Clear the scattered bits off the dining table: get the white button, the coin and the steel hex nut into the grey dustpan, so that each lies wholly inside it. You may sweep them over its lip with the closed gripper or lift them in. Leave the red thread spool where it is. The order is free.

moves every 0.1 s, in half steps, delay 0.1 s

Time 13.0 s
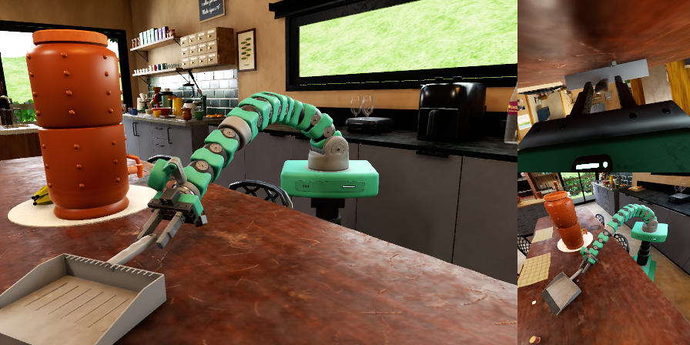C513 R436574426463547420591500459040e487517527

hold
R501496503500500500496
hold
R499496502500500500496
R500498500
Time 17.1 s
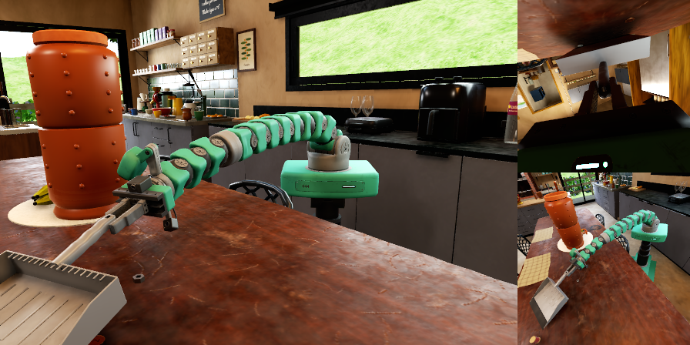C513 R425555401460520411591500459022e483534511

R492460487483500508500
R496470492488500507500
hold
hold
hold
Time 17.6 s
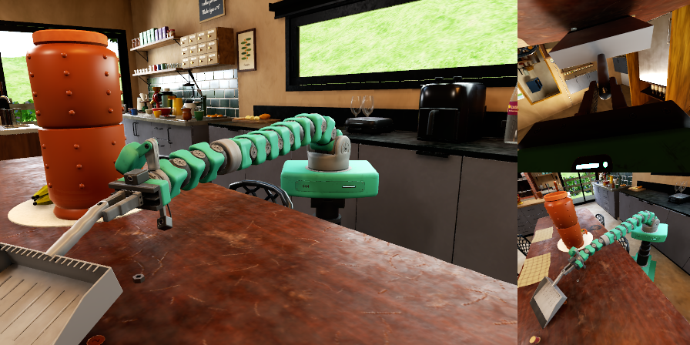C513 R424550399459511409591500459022e483540510

hold
R502486504503498499500
R506478509507500497500
R509472516509500497500
R508474517511500495500
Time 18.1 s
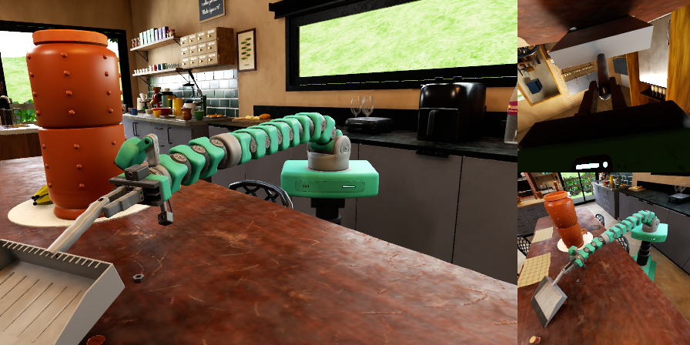C513 R425547400459515410591500459022e483532511

R506472519513498495500
R509472518513500495500
R510468524516500494500
R510470528520500492500
R514472536524502490500
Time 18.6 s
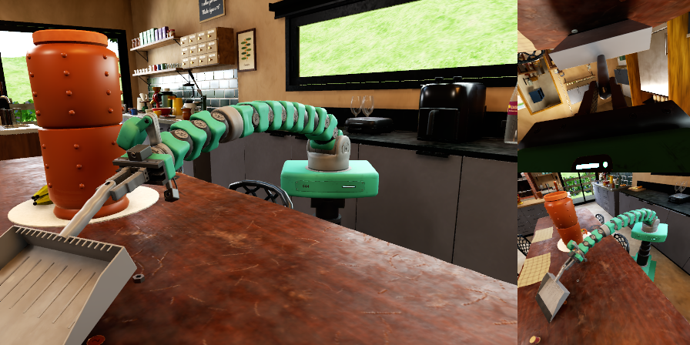C513 R427540405462529412592500460022e487512512

R520480542527502489500
R521478551527502489500
R521480555527502489500
R521488558527502489500
R523486559526502491500
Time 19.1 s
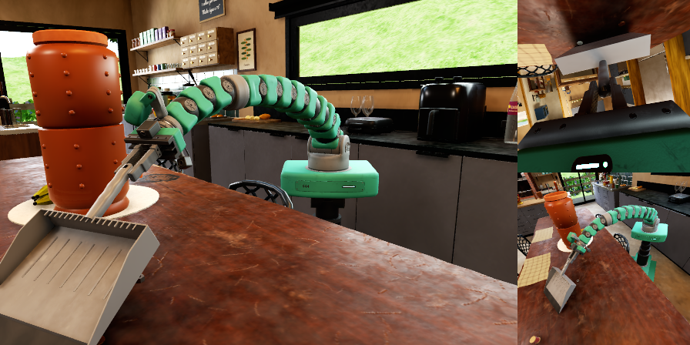C513 R433536418465551422591500459022e492493517

R524488560523500491500
R526488558520500492500
R526494561519500494500
R528494562516500494500
R527494564516498494500
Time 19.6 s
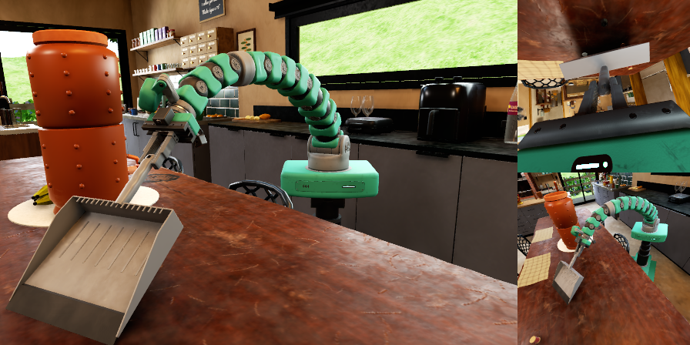C513 R440534433469566432591500458022e496478526

R526496561513498495500
R528494562512500496500
R528496562512500496500
R528494562509500497500
R527496564508500496500
